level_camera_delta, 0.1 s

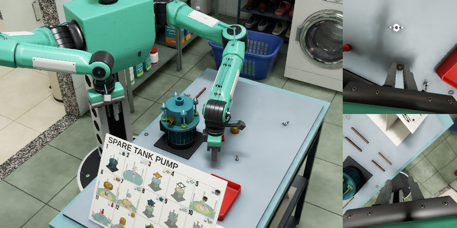R -243 864 1095, -1 100 1, -91 -1 -41, 38. L 118 1079 1123, 1 100 0, -16 0 -99, 16. Base. Camera 1123, -2 61 79, 100 4 0

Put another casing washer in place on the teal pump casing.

R499500501 L497445504500500500493 B500500500
